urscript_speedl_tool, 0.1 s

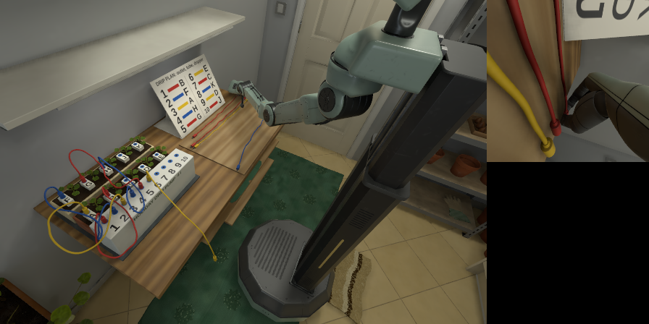R 47 801 1409, 39 59 71, -88 0 47, 1, tips 19 41 148, 22 70 150, 8 53 82, -13 49 73. Base. Camera 1613, 6 72 69, 100 -9 0

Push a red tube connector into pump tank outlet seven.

speedl(in_tool([-0.062, -0.002, -0.058, -0.02, 0.19, 0.03]), a=5)
rq_move(255)
set_thumb([0.007, 0.050, -0.017])
set_index([0.010, -0.052, -0.020])
set_middle([0.000, 0.000, -0.012])
set_ring([0.000, 0.000, 0.000])
set_base([0.000, 0.000, 0.00])
